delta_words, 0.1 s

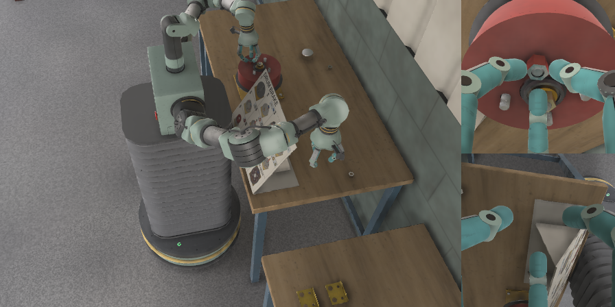R 297 1194 894, 1 100 1, -99 0 17, 50, tips 0 -33 147, 28 16 147, -28 17 146. L 88 1359 1582, 12 99 -7, 19 5 98, 24, tips 0 20 147, 17 -10 147, -17 -10 146. Base. Camera 1518, 0 80 61, 100 0 0

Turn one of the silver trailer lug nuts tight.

R right 0 open 1t500500500i500500500m500500500 L right 0 tipnear 4 ccw 34 tipleft 2t500500500i500500500m500500500 B500500500
